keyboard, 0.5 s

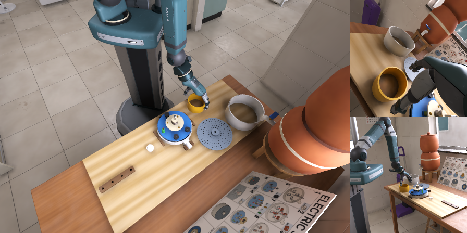R 111 648 487, 0 100 0, 79 0 -62, 96, tips 15 -14 122, 21 108 123, 4 109 123. Base. Camera 748, 1 86 52, 100 -2 0

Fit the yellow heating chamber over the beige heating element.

> d8 f15 w13 q2
